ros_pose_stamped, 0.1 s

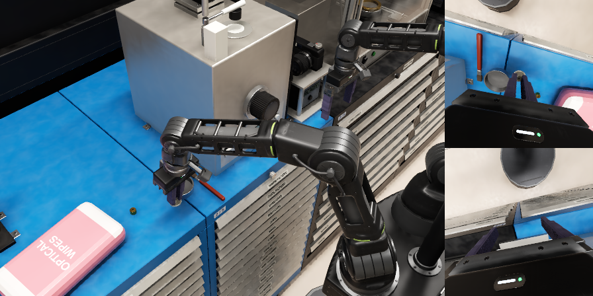R 433 -198 68, 0 0 -100, 0 100 0, 110. L 518 407 59, 18 0 -98, -3 100 -1, 13. Camera -121 838 996, 51 -49 -70, -70 -72 -1
right_pose: {position: {x: 0.4330, y: -0.1980, z: 0.0678}, orientation: {x: 0.000, y: -1.000, z: 0.000, w: 0.001}}
right_gripper: {position: 0.1100}
left_pose: {position: {x: 0.5182, y: 0.4070, z: 0.0592}, orientation: {x: -0.018, y: 0.996, z: -0.001, w: 0.090}}
left_gripper: {position: 0.0126}

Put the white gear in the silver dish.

right_pose: {position: {x: 0.4333, y: -0.1981, z: 0.0677}, orientation: {x: 0.000, y: -1.000, z: 0.000, w: 0.001}}
left_pose: {position: {x: 0.5411, y: 0.3763, z: 0.0643}, orientation: {x: -0.052, y: 0.995, z: 0.002, w: 0.090}}
left_gripper: {position: 0.0003}
